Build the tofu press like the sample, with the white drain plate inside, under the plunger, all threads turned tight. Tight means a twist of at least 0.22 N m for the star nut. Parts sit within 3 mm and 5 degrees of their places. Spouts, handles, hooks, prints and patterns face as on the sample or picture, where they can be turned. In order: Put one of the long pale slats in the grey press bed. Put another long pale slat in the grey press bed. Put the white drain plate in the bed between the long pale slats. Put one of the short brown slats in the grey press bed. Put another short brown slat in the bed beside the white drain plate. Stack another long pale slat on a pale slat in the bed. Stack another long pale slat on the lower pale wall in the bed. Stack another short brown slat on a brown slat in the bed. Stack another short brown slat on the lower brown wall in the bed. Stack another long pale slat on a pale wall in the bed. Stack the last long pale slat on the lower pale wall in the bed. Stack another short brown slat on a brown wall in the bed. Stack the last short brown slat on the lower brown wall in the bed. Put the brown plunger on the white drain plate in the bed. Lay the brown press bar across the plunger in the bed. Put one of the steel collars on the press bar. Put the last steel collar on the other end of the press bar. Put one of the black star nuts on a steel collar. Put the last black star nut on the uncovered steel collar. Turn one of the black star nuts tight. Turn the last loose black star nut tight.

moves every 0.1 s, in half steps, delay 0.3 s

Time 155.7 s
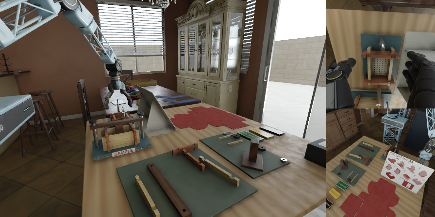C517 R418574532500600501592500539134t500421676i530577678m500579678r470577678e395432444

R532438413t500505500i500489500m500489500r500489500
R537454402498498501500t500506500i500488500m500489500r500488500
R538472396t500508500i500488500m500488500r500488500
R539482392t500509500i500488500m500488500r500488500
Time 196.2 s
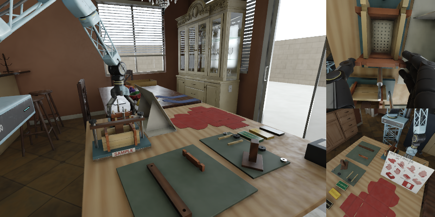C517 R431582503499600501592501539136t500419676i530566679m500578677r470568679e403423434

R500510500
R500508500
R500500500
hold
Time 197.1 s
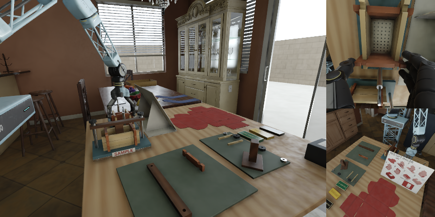C517 R431584503499600501592501539139t500418676i530566679m500579677r470568678e404424435

Rt500502501m500496501
Rt500499500m500501500
Ri500501500r500501500
R500498500t500499500i500502500m500501500r500502500
R500492500t500499500m500501500
R500476498t500498500i500503500m500502500r500503500
R503456497t500495500i500508500m500505500r500508500
R509430490500502500500t500494500i500514500m500507501r500513500
R515412481500506500500t500496501i500516499m500508501
R530408462500516500500t500496500i500512499m500504501r500511499
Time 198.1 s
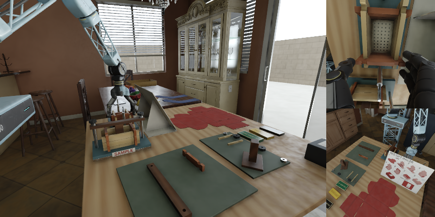C517 R431580503499600501592501539144t500415676i530570679m500582677r470571679e403422432

R541418442498526500500t500499500m500500501
R551438422498532501500m500497501
R554456406498532501500i500501500m500498500
R553474396500532500500
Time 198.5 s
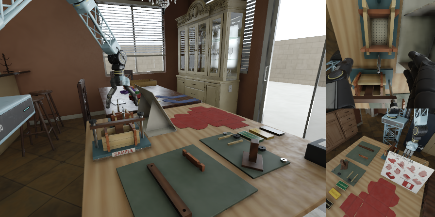C517 R436562496499600501596500529152t500410676i530586678m500589678r470586678e400410421

R550488393500532500500
R546498392498532500500
R548506392498532500500
R549510395498530500500
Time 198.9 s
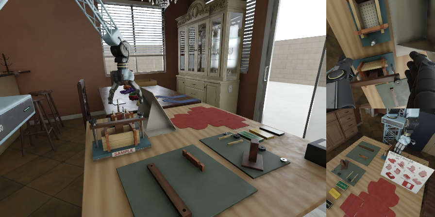C517 R447556476499600502600500507152t500410675i530587678m500587678r470587678e401402409

R553516396498530501500
R562520400498532500500
R567522406500532500500
R575522414500532500500
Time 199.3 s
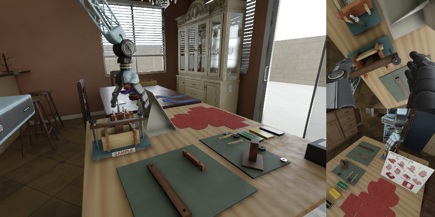C517 R457558454500600501599501485152t500410675i530587678m500587678r470587678e404399401

R582524420498532500500
R592526430498532500500
R596524438498530500500
R601522443500530500500
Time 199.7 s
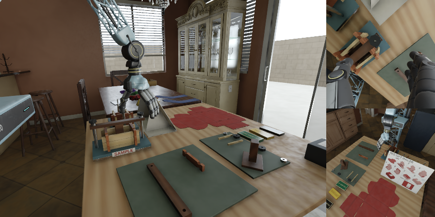C517 R472562436500600501593501462152t500410675i530587678m500587678r470587678e413401398

R602522445500532500500
R603524450500532498500
R605526450499532498500
R601530449499530498500
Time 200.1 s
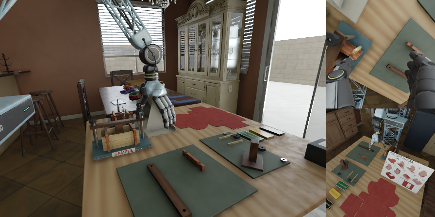C517 R490567425499600501584501445152t500410675i530587678m500587678r470587678e422405397

R598536448500532498500
R590548444500532498500
R582560444500530498500
R563570454500528500500
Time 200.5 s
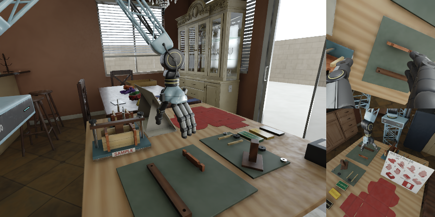C517 R513574413499600500567501426152t500410675i530587678m500587678r470587678e439417397

R542572463500526498500
R522562479499518498500
R509546490499510498500
R502524499
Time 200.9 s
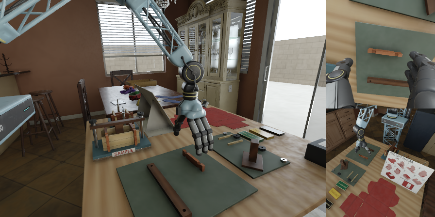C517 R527587404499600500550501414152t500410675i530587678m500587678r470587678e452430396

hold
hold
hold
hold
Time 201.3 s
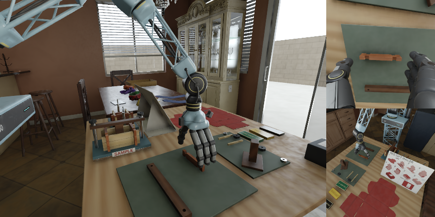C517 R528594402499600500546500411152t500410675i530587678m500587678r470587678e455435397

hold
R500514500
R502528500502500500500
R502536500
R502532500
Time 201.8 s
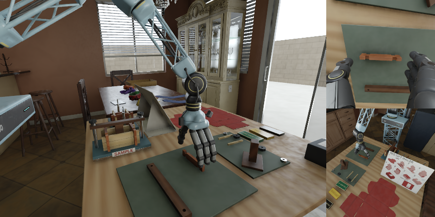C517 R528594402500600500546500411152t500410675i530587678m500587678r470587678e455435397

R498526501
R498520500
R500512498
hold
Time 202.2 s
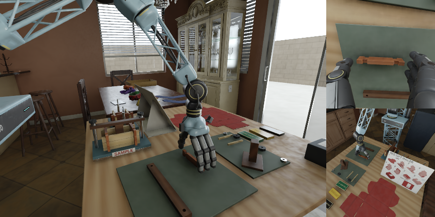C517 R529601403499600500546501411152t500410675i530587678m500587678r470587678e458439397

hold
hold
Rt500503500i500498500m500498500r500498500
Rt500506500i500495500m500494500r500494500
Rt500509500i500492500m500491500r500491500
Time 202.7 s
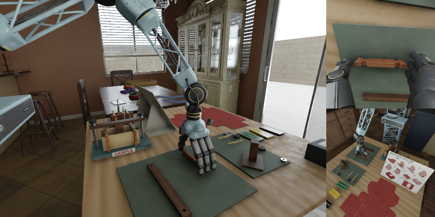C517 R529602402499600500546501411152t500410675i530587678m500587678r470587678e459440397

Rt500511500i500490500m500490500r500490500
Rt500510500i500489500m500495500r500495500
Rt500500501i500496500m500501500r500495500
Rt500495501i500496500m500500501r500496500
Rt500499501i500501500m500495501r500499500
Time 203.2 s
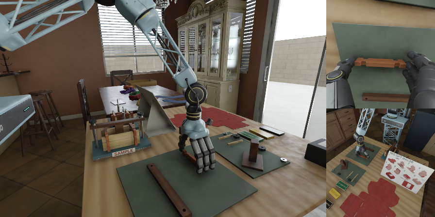C517 R529602402499600500546501411137t500419676i530577678m500579678r470576678e459440397

Rt500506501i500498500m500492501r500497500
Rt500510502i500497501m500492501r500497501
Rm500493501r500496501
Rt500508501i500497500m500491501
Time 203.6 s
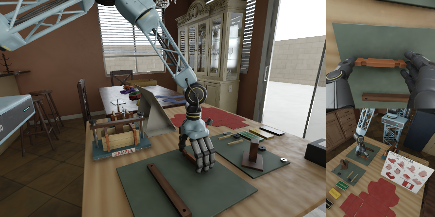C517 R529602402499600500546501411139t500417676i530573678m500579678r470573678e459440397

Rt500507501m500490502r500498500
hold
Rm500489502
R500496500
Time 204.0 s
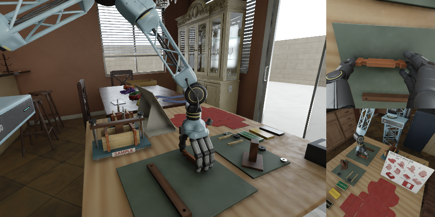C517 R529602402499600500546501411136t500421676i530569679m500579677r470569679e459440397

R498484500
R496466501
R489442501
R483424504500498498500
R463412507500490500500
R445408513500480500500
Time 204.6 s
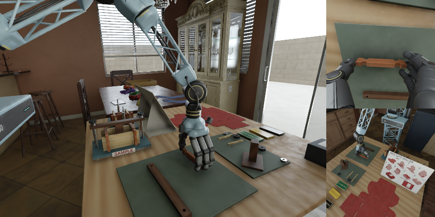C517 R528598402500600500546501411136t500420676i530569679m500579677r470569679e456436397

R429412521500476500500
R418422531500474502500
R410436539500474502500
R408446545500474502500
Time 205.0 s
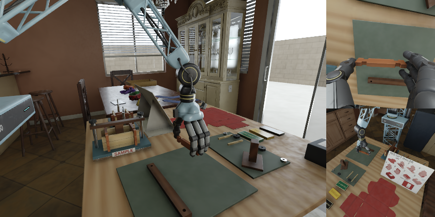C517 R520580404501600501554500416136t500420676i530569679m500579677r470569679e443420394

R405456550500474502500
R405462557500474502500
R406470563500474502500
R407472565500474502500
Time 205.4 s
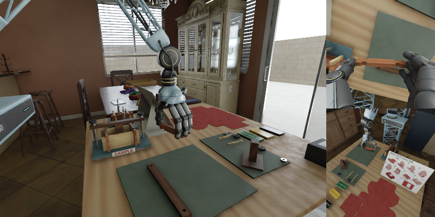C517 R502567412501600501568500427136t500420676i530569679m500579677r470569679e428407394

R410478570500474502500
R413482575500476500500
R418486580500476500500
R419488585500474502500
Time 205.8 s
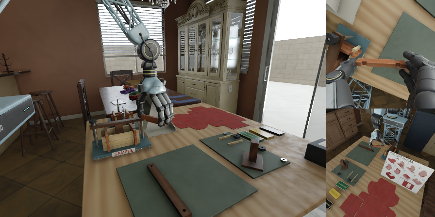C517 R482561425500600501581500441136t500420676i530569679m500579677r470569679e414400395

R423488586500474502500
R428488589502474500500
R430488592502474500500
R433490595500474502500
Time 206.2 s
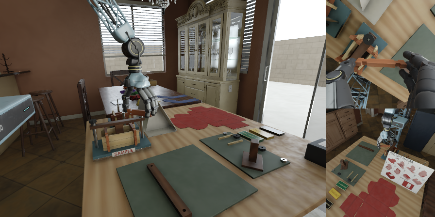C517 R465558442500600501590500457136t500420676i530569679m500579677r470569679e405398400

R436490597500476502500
R440490600502476500500
R444488601502474500500
R446488602502474500500
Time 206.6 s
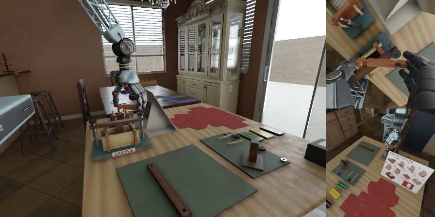C517 R451556461500600500597500474136t500420676i530569679m500579677r470569679e399399406

R447488602500474500500
R449488605502474500500
R451490605502474500500
R453496606502476500500
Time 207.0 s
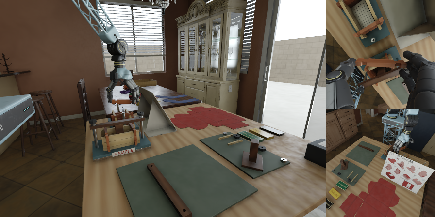C517 R439554482500600501600501492136t500420676i530569679m500579677r470569679e395402413

R453500606502476500500
R455506606502474500500
R457518605502474500500
R458532601502474500500
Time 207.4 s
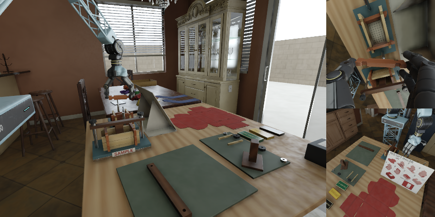C517 R429552503499600501600501510136t500420676i530569679m500579677r470569679e392409423

R463554590502476500500t500505501m500488502
R469574573502476500500
R482586545502482500500
R493586521502488499500
